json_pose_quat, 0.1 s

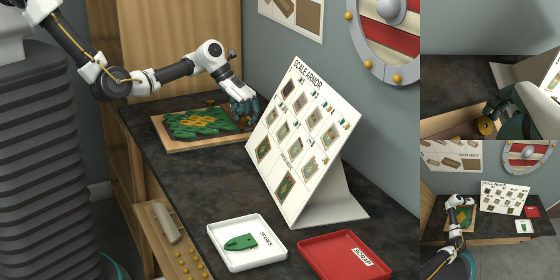R 465 -521 49, 1 1 -100, 23 -97 -1, 32, tips 14 23 124, 24 70 125, 6 70 126, -10 41 65, -22 39 59. Base. Camera -688 -1567 748, 62 65 -44, 71 -71 -4
{"arm": {"position": [0.465, -0.521, 0.049], "rotation": [0.003, -0.993, -0.118, -0.005], "gripper": 0.032, "thumb": [0.014, 0.023, 0.124], "index": [0.024, 0.070, 0.125], "middle": [0.006, 0.070, 0.126], "ring": [-0.010, 0.041, 0.065], "little": [-0.022, 0.039, 0.059]}, "base": [0.000, 0.000, 0.000]}

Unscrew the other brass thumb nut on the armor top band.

{"arm": {"position": [0.466, -0.521, 0.049], "rotation": [0.000, -0.995, 0.100, -0.001], "gripper": 0.026, "thumb": [0.015, 0.028, 0.124], "index": [0.024, 0.065, 0.125], "middle": [0.006, 0.065, 0.126], "ring": [-0.010, 0.041, 0.066], "little": [-0.022, 0.039, 0.060]}}
